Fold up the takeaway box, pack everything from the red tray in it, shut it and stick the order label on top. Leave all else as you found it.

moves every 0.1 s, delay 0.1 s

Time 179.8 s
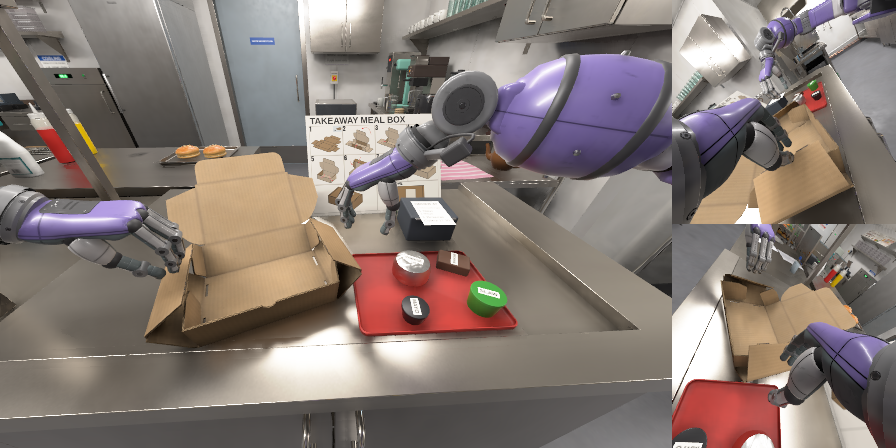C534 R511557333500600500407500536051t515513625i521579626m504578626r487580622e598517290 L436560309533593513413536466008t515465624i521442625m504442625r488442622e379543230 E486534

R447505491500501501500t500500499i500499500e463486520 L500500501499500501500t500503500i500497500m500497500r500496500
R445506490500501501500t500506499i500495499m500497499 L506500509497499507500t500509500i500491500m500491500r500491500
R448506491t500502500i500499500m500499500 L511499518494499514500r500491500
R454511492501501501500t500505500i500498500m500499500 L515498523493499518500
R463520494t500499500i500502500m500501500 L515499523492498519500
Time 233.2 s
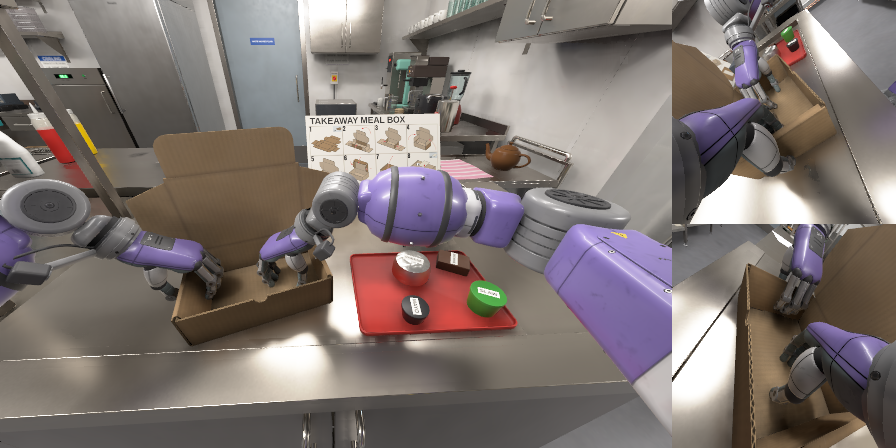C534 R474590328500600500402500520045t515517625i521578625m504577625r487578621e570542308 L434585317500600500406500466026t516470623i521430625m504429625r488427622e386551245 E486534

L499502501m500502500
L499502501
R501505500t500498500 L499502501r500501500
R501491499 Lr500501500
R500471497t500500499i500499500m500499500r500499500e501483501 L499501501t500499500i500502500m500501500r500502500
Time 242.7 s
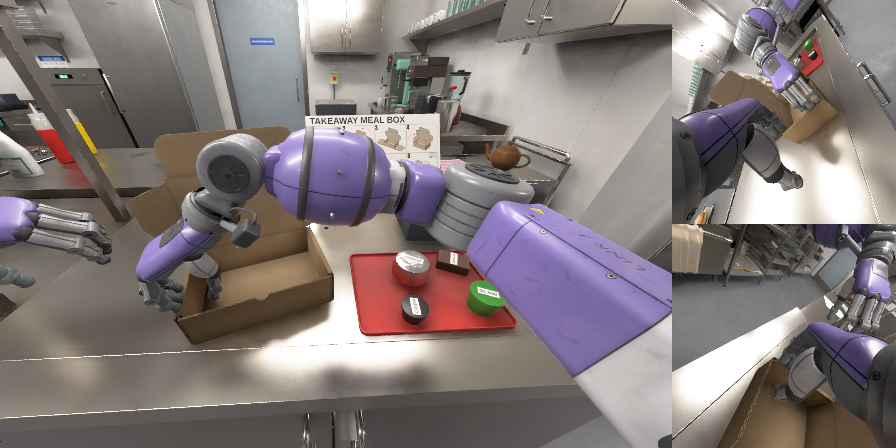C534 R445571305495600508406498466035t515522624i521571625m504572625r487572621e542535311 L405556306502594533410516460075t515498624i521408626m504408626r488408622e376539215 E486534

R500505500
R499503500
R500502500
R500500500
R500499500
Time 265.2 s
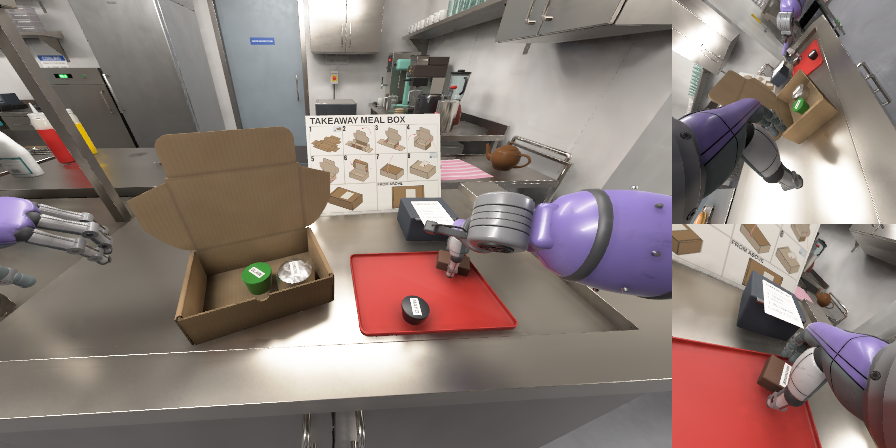C534 R565588343505599511542488590064t515507625i521586626m504586626r487587622e615536272 L405556306502594533410516460075t515498625i521408626m504408626r488408622e376539215 E486534

Rt500504500i500496500m500495500r500495500
Rt500504500i500495500m500494500r500495500
Rt500504500i500495500m500494500r500495500
Rt500504500i500495500m500494500r500495500
Rt500504500i500495500m500494500r500494500
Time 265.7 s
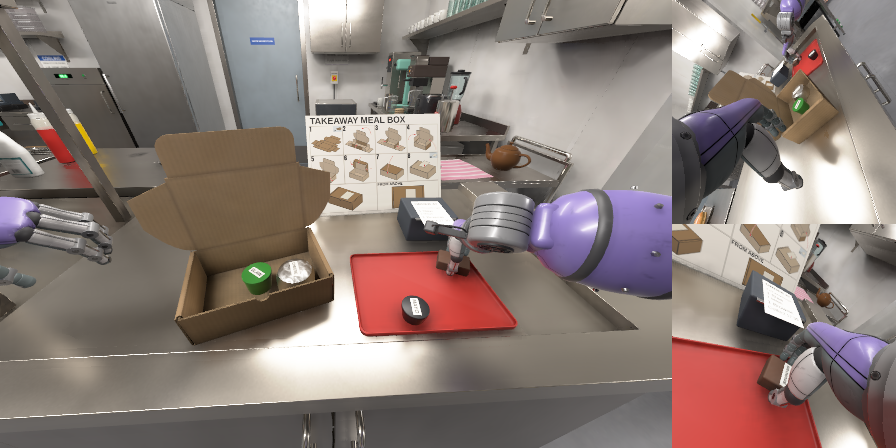C534 R565588343505599511542488590049t515513625i521579626m504576626r487579622e615536272 L405556306502594533410516460075t515498625i521408626m504408626r488408622e376539215 E486534

Rt500504500i500494500m500494500r500494500
Rt500499500i500494500m500499500r500494499
Ri500494500m500500499r500494499
Rt500504499i500498499m500497499r500494500
Rt500512498i500497499m500496499r501500500
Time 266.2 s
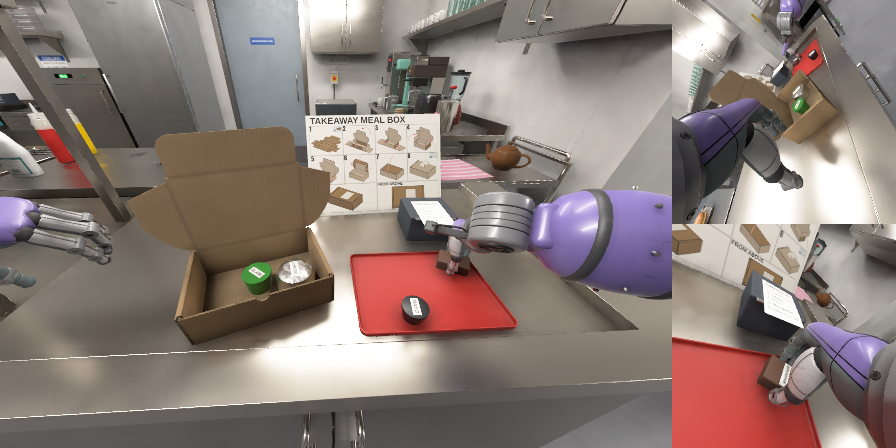C534 R565588343505599511542488590043t515513625i521571626m504572626r487571622e615536272 L405556306502594533410516460075t515498625i521408626m504408626r488408622e376539215 E486534

Rt501518498i500495499m500495499r500499500
R500496499t500518498i500493499m501495499r500498499
R498478496i500492498m501494498
R497461493i499491498m500493498
R498468494
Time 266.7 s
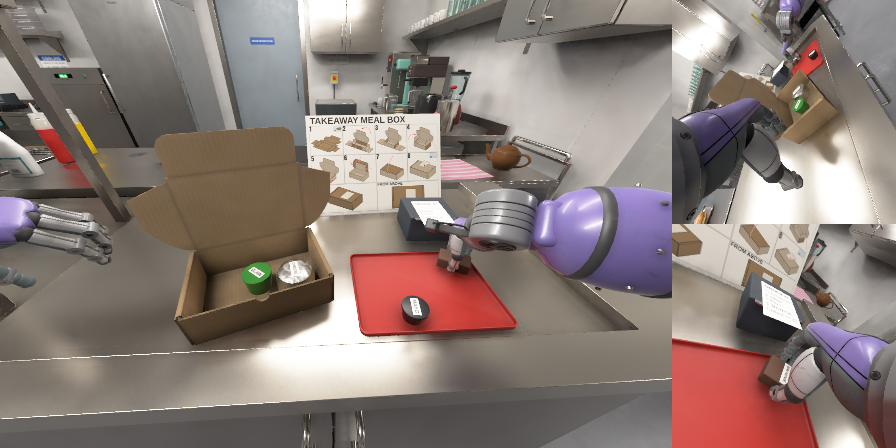C534 R566587343505599511542488590037t516518625i521571625m504570625r487570622e615535272 L405556306502594533410516460075t515498625i521408626m504408626r488408622e376539215 E486534

hold
hold
hold
hold
R485482498
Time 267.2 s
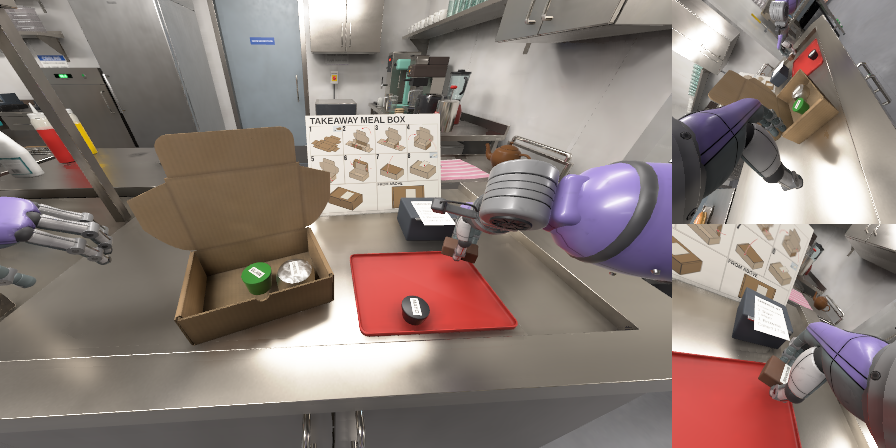C534 R565577341505599511542488590034t516520625i520569625m503568625r487568621e615534272 L405556306502594533410516460075t515498625i521408626m504408626r488408622e376539215 E486534

R469467496
R456469495500496500500e479487531
R449483494500491500500
R446493492500488500500
R444497492500487500500
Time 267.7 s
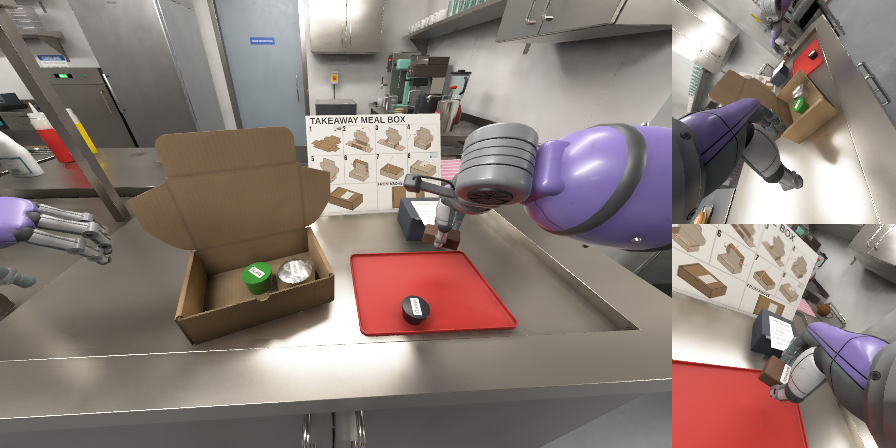C534 R552567340505599511539488591034t515520625i520569625m503568625r487568621e608530283 L405556306502594533410516460075t515498625i521408626m504408626r488408622e376539215 E486534

R443499492500487500500e468495530
R442499492500487500500t499513497m501496499e464492529
R442498492500487501500
R444498492500487501500
R443498492500486500500
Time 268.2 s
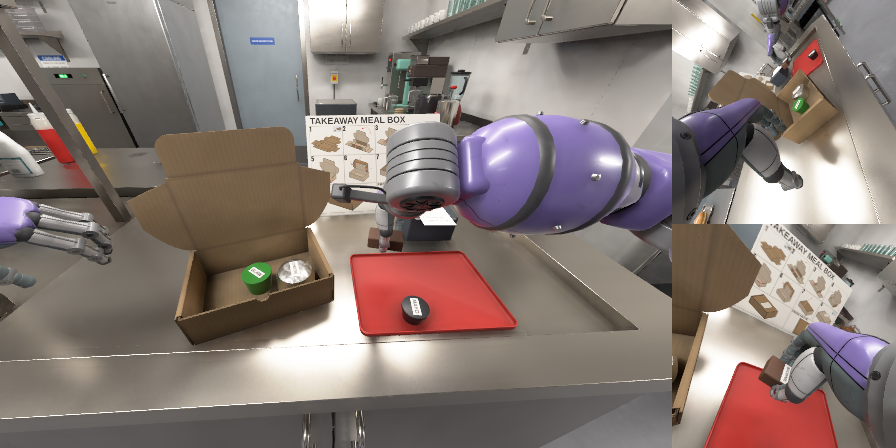C534 R520566335502599512515488598033t515520624i520569625m504568625r487568621e590527298 L405556306502594533410516460075t515498625i521408626m504408626r488408622e376539215 E486534

R443498492500487500500e458497520
R444499492500487500500e458494516
R443499492500487501500
R443498492500486501500
R443499492500487500500
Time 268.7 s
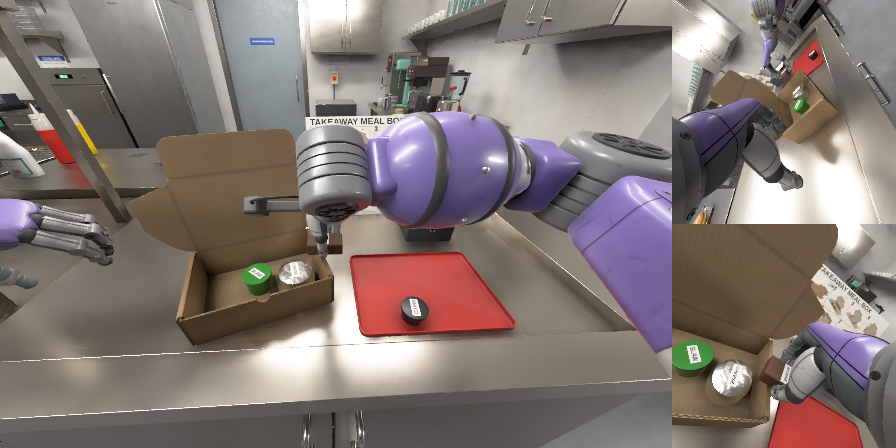C534 R493566332500599512494488599033t515520624i520568625m504568625r487569621e568526308 L405556306502594533410516460075t515498625i521408626m504408626r488408622e376539215 E486534

R443498492500487500500e456497506
R443498492500487501500e458496503
R443498492500486501500e457496500
R445499492501487501500
R448511493500491501500
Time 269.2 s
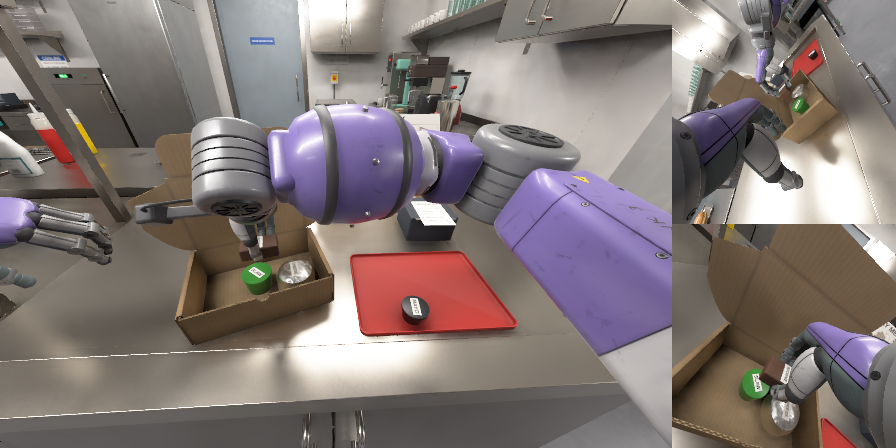C534 R461564328497599511469488594033t515520624i520568625m504568625r487569621e545525311 L405556306502594533410516460075t515498625i521408626m504408626r488408622e376539215 E486534

R455525495500495501500
R471541498
R490549500e493525500
R501546500e501522501
R502535500t500509498i501496499m500496499
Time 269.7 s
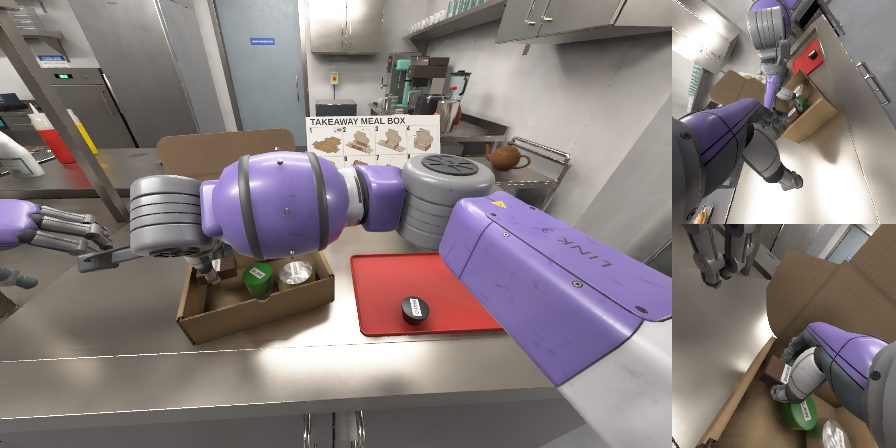C534 R442579325495599511461488591033t515520624i520568625m504568625r487569621e530533309 L405556306502594533410516460075t515498625i521408626m504408626r488408622e376539215 E486534

R501518500t500503500i500499500m500499500
Rt500499500i500501500m500501500r500501500
Rt500499500i499501500r500502500
R500500500t500499500i500502500m500502500r500503500
Rt500499500i500502500m500503500r500503500
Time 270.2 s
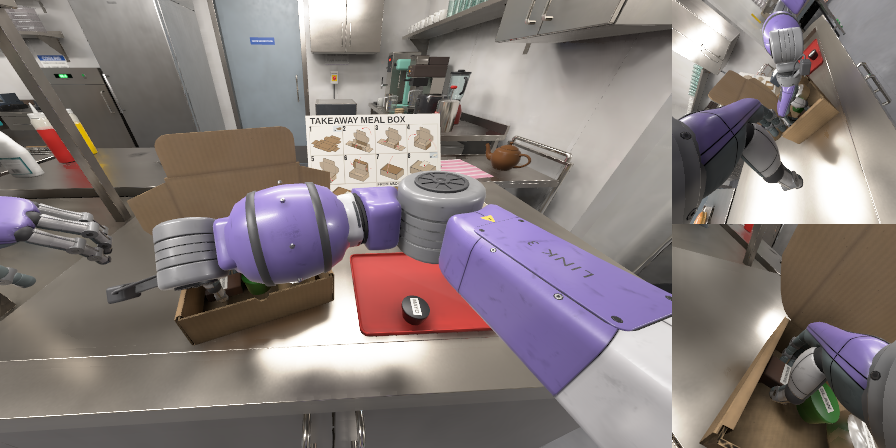C534 R443588325495599511461488591037t515517624i521570625m504570625r487570621e530537309 L405556306502594533410516460075t515498625i521408626m504408626r488408622e376539215 E486534

Rt500496500i500507500m500507500r500507500
Rt500496500i500507500m500507500r500507500
Ri500505500
Rt500501500
hold
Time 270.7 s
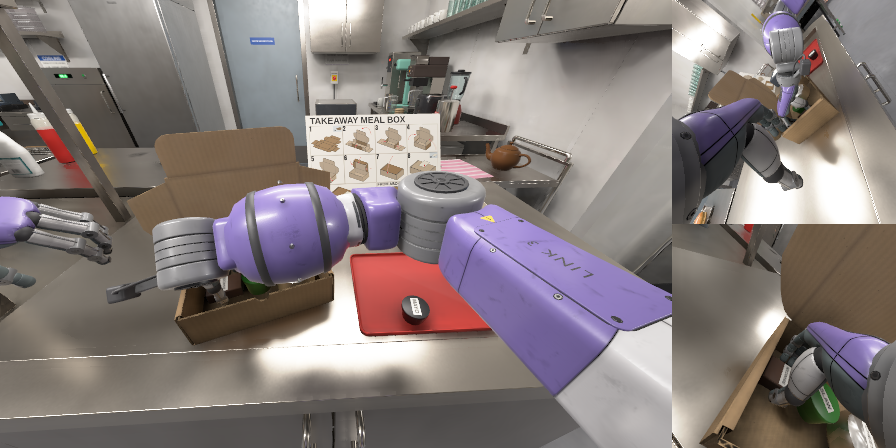C534 R443588325495599511461488591050t515513625i521578625m504578625r487578621e530537309 L405556306502594533410516460075t515498625i521408626m504408626r488408622e376539215 E486534

hold
R500477500
R502455500e503475501
R511447496e509469501
R523459492500499499500
R534471493500495499500
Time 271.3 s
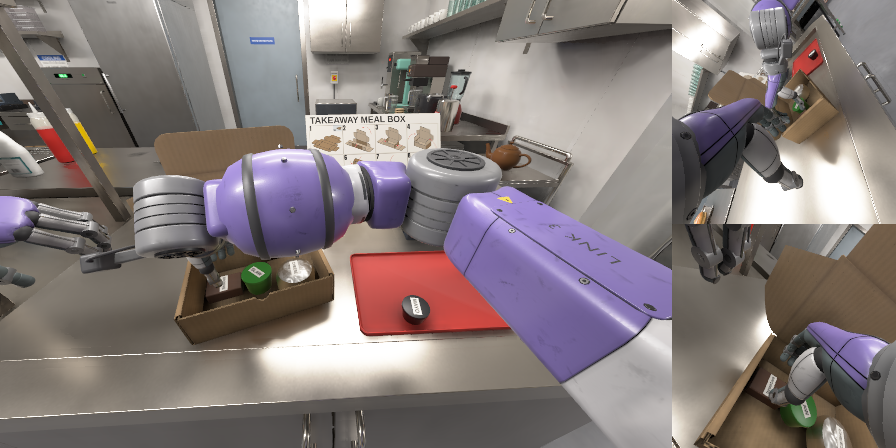C534 R445574325495599511461488591048t515515625i521578625m504578625r487578621e532530310 L405556306502594533410516460075t515498625i521408626m504408626r488408622e376539215 E486534

R542484496499490499500
R543493500498485498500
R542498503498482498500e557502498
R542501504498480498500e557502493
R542500504498480498500
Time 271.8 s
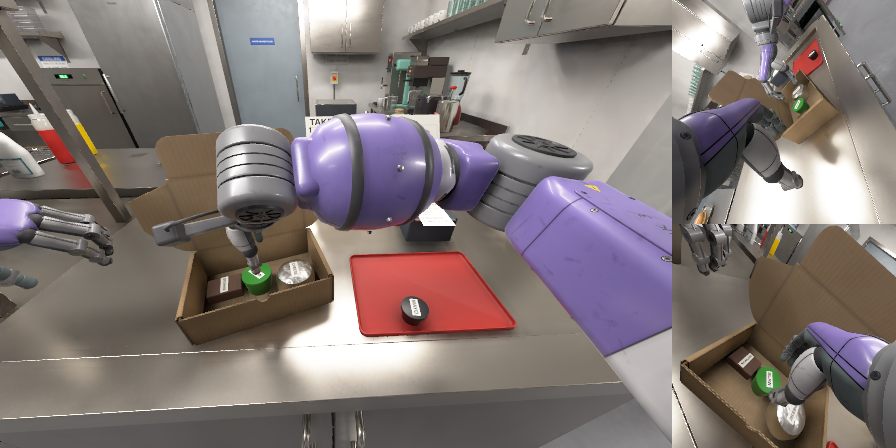C534 R462566323495599510447489584048t515515625i521578625m504578625r487578621e555527310 L405556306502594533410516460075t515498625i521408626m504408626r488408622e376539215 E486534

R542499505498480498500
R542501505498480497500
R542500505498480497500
R542500505498480498500
R543500505498480498500
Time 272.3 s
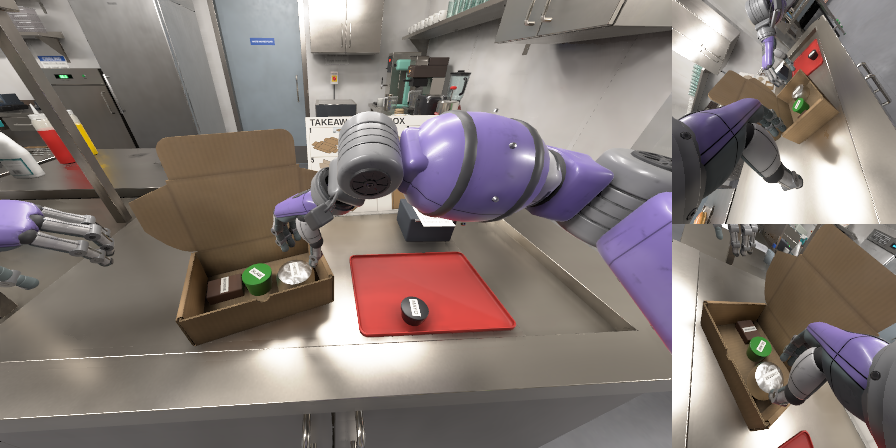C534 R483566325496600505420494560048t515515625i521578625m504578625r487578621e582530303 L405557306502594533410516460075t515498625i521408626m504408626r488408622e376539215 E486534

R542500505498480498500
R541500505498480497500
R541500504498479497500t500498500i500503500m500503500r500503500
R539501499499479498500t500492500i500508500m500508500r500509500
R537502493499479498500t500490500i500511500m500511500r500511500
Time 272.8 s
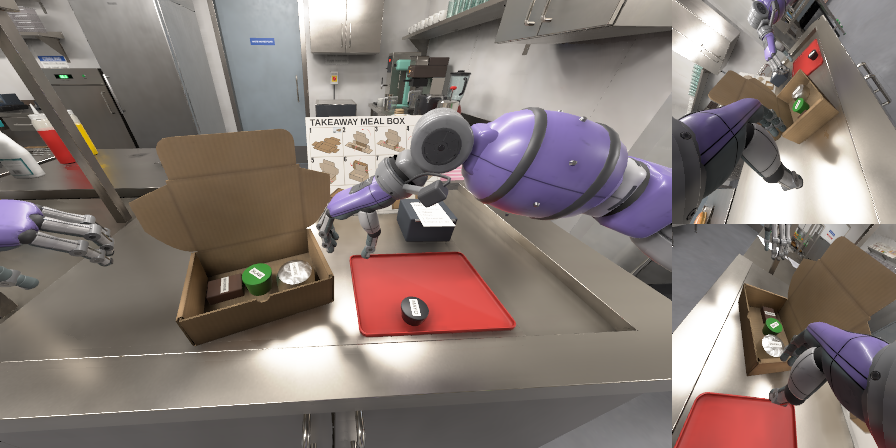C534 R507566327499600501403498525049t515515625i521579625m504579625r487579621e597533293 L405557306502594533410516460075t515498625i521408626m504408626r488408622e376539215 E486534

R534503486500480499500m500508500
R531504481500480499500
R531505478500480499500
R530505478499480499500
R531505478499479499500
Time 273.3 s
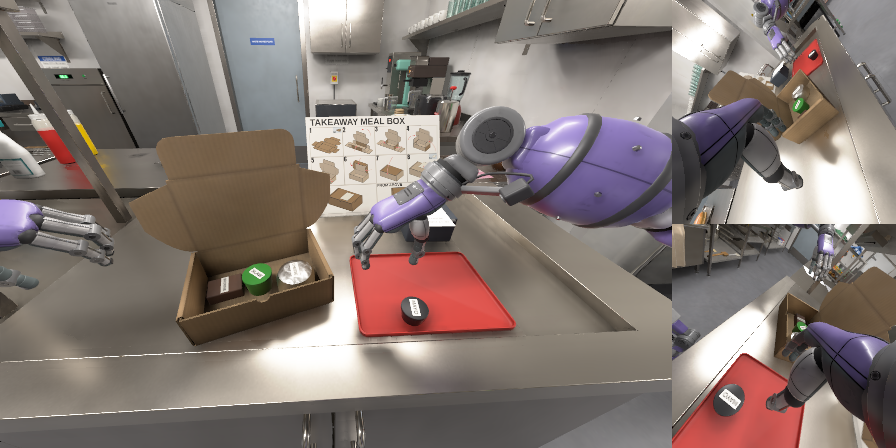C534 R523567321499600501400499493069t515505625i521589625m504589625r487590621e607535284 L405557306502594533410516460075t515498625i521408626m504408626r488408622e376539215 E486534

R529504479499480499500
R518503487500488500500
hold
hold
R500500500
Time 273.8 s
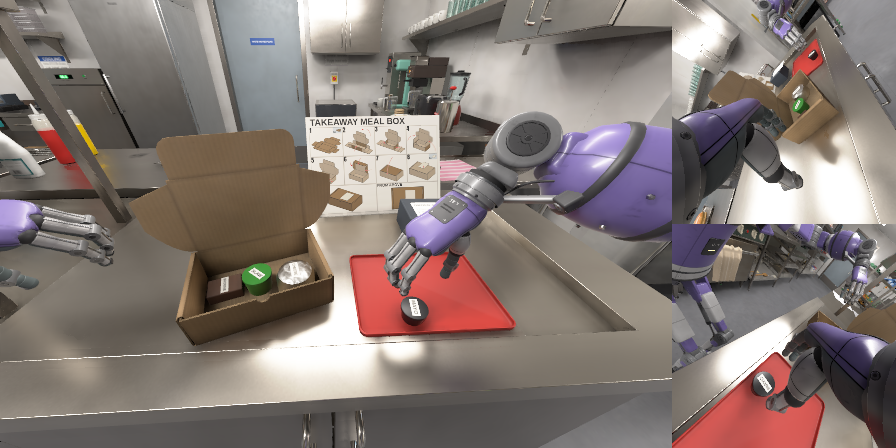C534 R535569312499600500406499465070t515505625i521590625m504589625r487590621e612536277 L405557306502594533410516460075t515498625i521408626m504408626r488408622e376539215 E486534

R500504500500500499500
R500522499
R499542499
R500548499e502507497
R500540500500499500500
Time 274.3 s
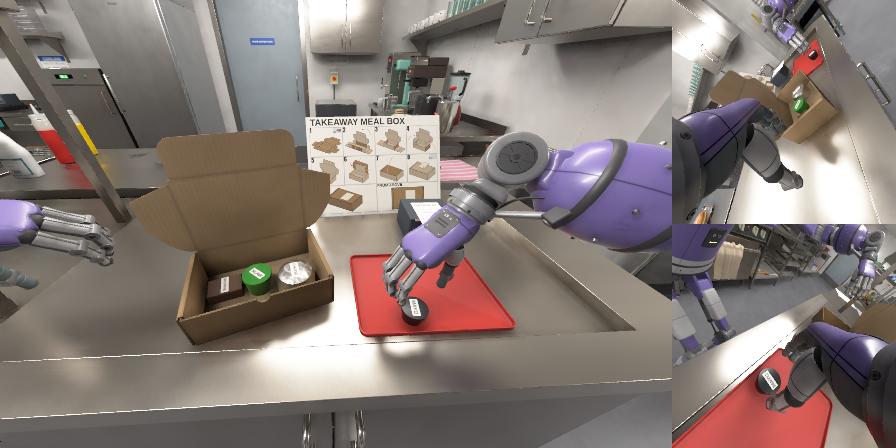C534 R535578311500600500406500465070t515505625i521590625m504589625r487590621e612538277 L405557306502594533410516460075t515498625i521408626m504408626r488408622e376539215 E486534

R500524500
hold
hold
Rt500503500i500497500m500497500r500497500
Rt500505500i500494500m500495500r500495500
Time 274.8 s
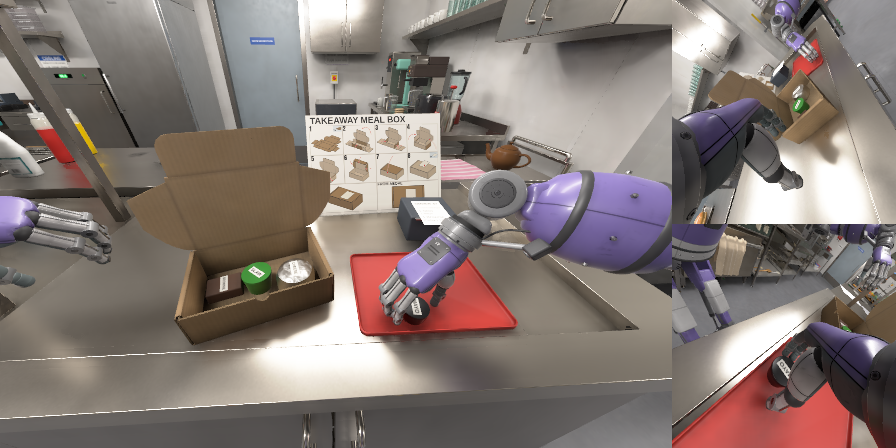C534 R535588311500600500407500464070t515505625i521590625m504589625r487590621e612538276 L405555306502594533410516460075t515498625i521408626m504408626r488408622e376539215 E486534

Rm500495500r500495500
Rt500504500i500495500m500495500r500495500
Rt500504500i500495500m500495500r500495500
Rt500504500i500495500m500495500r500495500
Rt500504500i500495500m500495500r500495500
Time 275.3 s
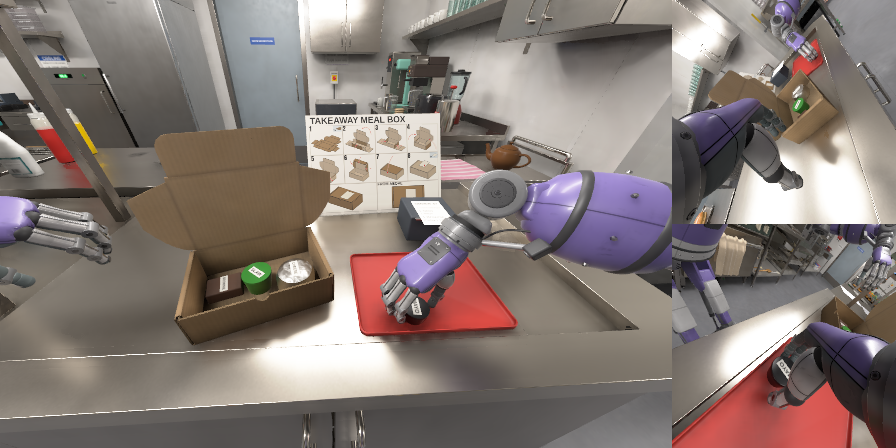C534 R535587311500600500407500464055t515511625i521581625m504581625r487582621e612538276 L405556306502594533410516460075t515498625i521408626m504408626r488408622e376539215 E486534

Rt500504500i500495500m500495500r500495500
Rt500504500i500495500m500495500r500495500
Rt500504500i500495500m500495500r500495500
Rt500504500i501495500m500495500r500495500
Rt500504500i501495500m500495500r500495500
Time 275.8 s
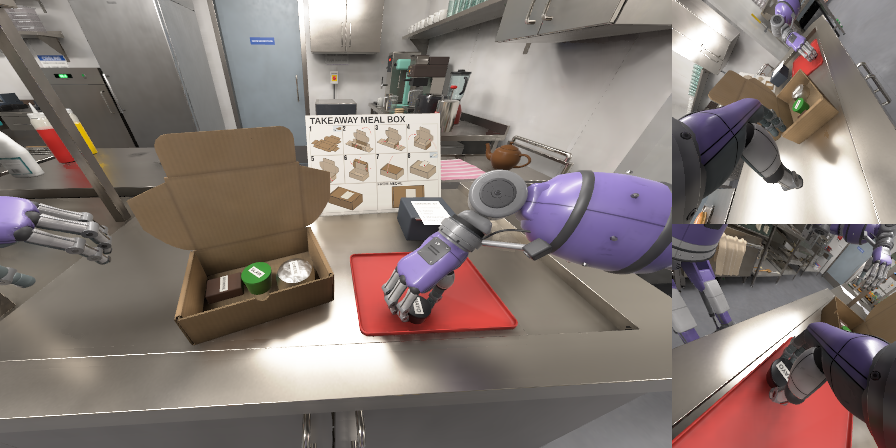C534 R535587311500600500407500464042t515517625i520574625m504574625r487575621e612538276 L405556306502594533410516460075t515498625i521408626m504408626r488408622e376539215 E486534

Rt500499500i500501500m500495500r500495500
Rt500502500i500499500m500499500r500495500
Rt500508499i500496499m500499499
Rt501515498i500493499m500498499
R500498500t501512498
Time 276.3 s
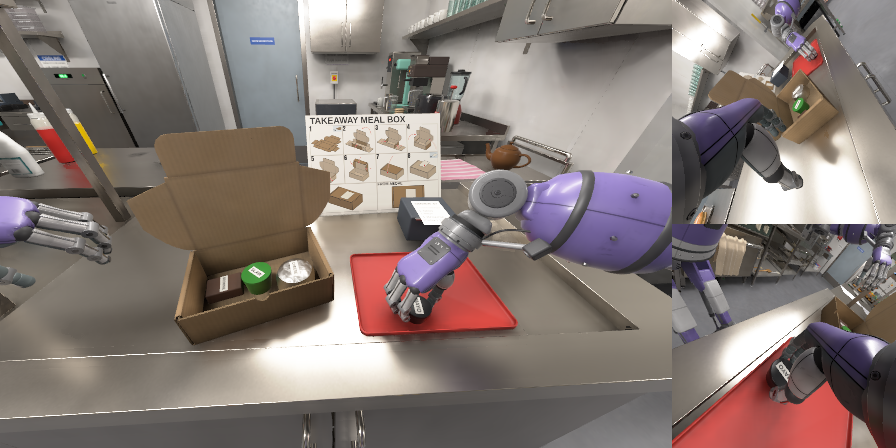C534 R535587311500600500407500464039t515518625i521572625m504571626r487567621e612538276 L405556306502594533410516460075t515498625i521408626m504408626r488408622e376539215 E486534

R500487500t501511498i499493499m500495499r500498500
R500474500i499492498
R500467500t500511498
R500469500
R500480500t500512498
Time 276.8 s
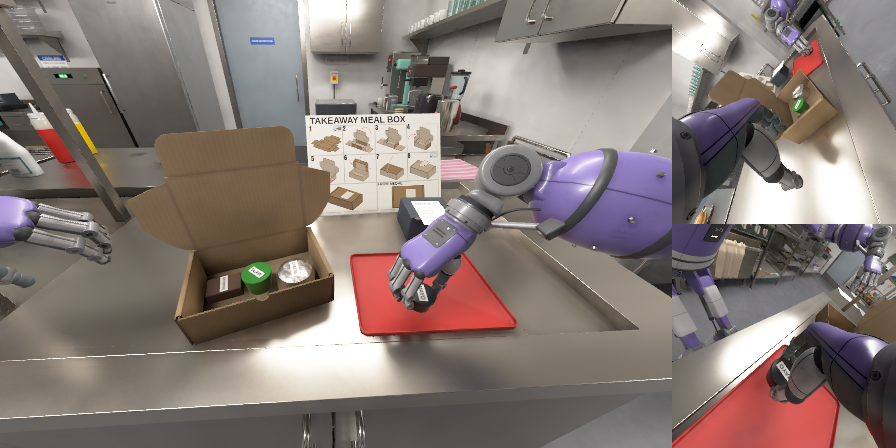C534 R535577311500600500407500464037t515519624i521572625m504571626r487565621e612537276 L405556306502594533410516460075t515498625i521408626m504408626r488408622e376539215 E486534

R500492500t501513498i500492499
hold
hold
R484486501m500495498
R468474501t500514497i499491498
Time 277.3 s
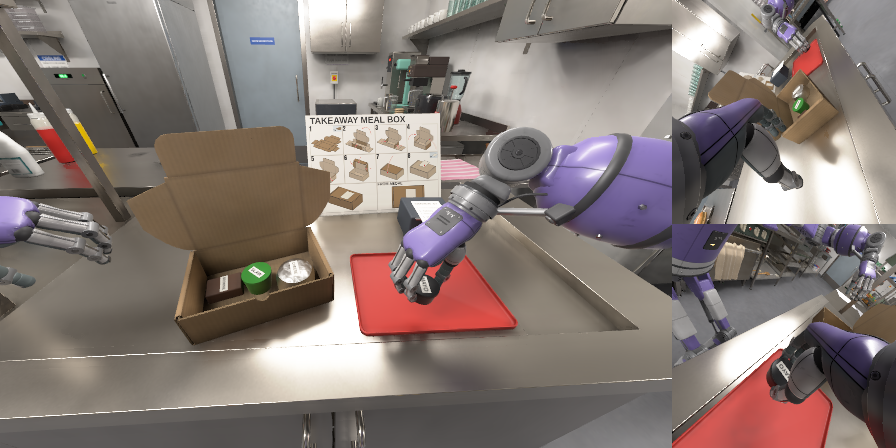C534 R535573311500600500407500464037t515519624i521572626m504571626r487565621e612536277 L405556306502594533410516460075t515498624i521408626m504408626r488408622e376539215 E486534

R454476501
R450488501500499500500e469495533
R448495501500498500500t501515497e465494533
R447497502500497501500
R447499501500497501500
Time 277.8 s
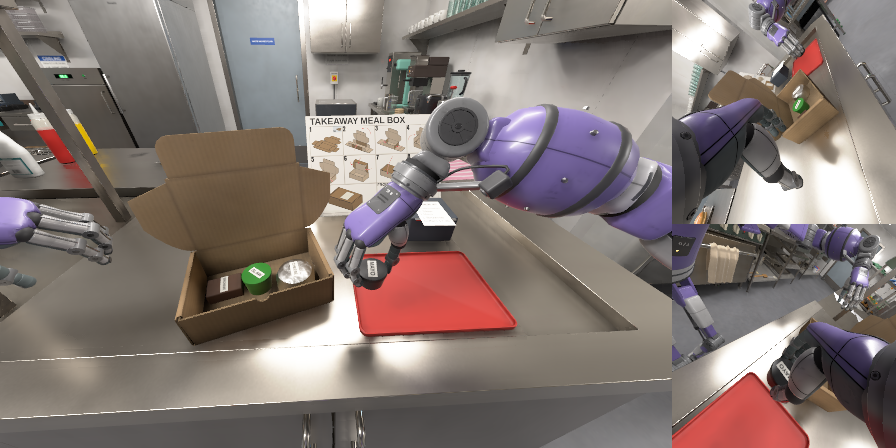C534 R513566312500600500407500463037t515519624i521572625m503571625r487565621e598534292 L405556306502594533410516460075t515498625i521408626m504408626r488408622e376539215 E486534

R446498501500498501500
R447498501500498500500
R446497502500497500500e453494521
R447498502e453494517
R448498501501498501500e453493513
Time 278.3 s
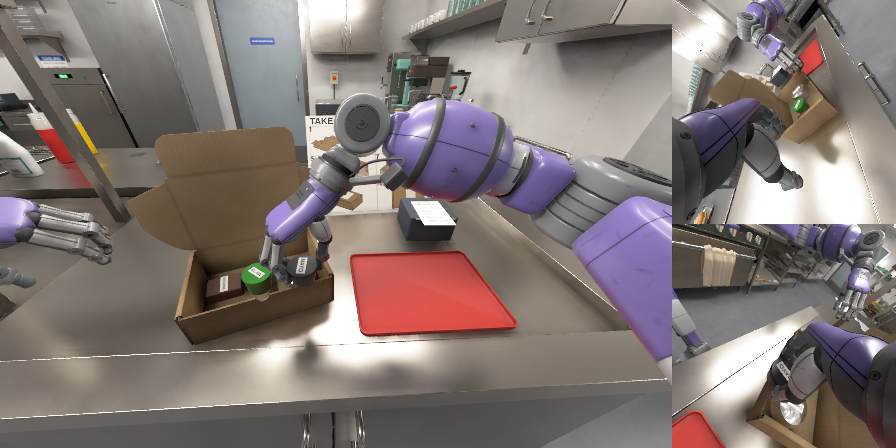C534 R483564313501600499409500457037t515519624i521572625m503571625r487565621e575532306 L405556306502594533410516460075t515498625i521408626m504408626r488408622e376539215 E486534

R448498501501498501500
R448500501501498501500
R452512500
R460527498500499500500
R478541499e482518500
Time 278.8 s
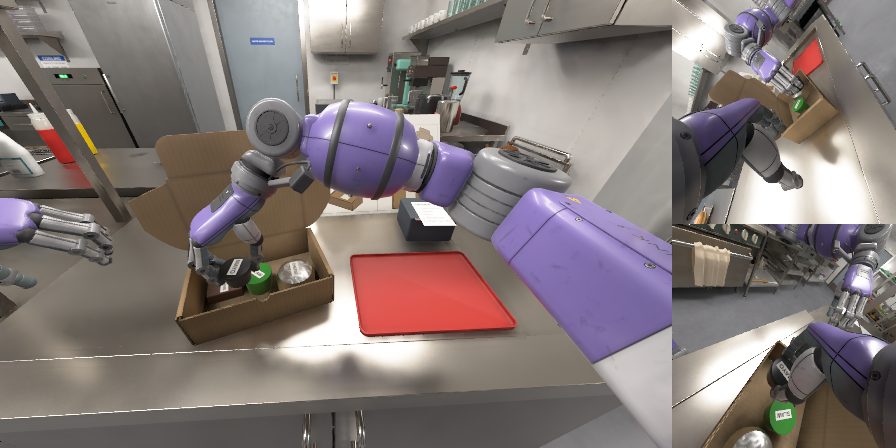C534 R458567313500600500411500455037t515519624i521572625m503571625r487565621e550531311 L405556306502594533410516460075t515498625i521408626m504408626r488408622e376539215 E486534

R492548500e498522499
R501544501501500501500
R501534500t500511499i500493499m501496499
R500519500t500504500i500498500m500499500
Rt500499500i500501500m500501500r500501500
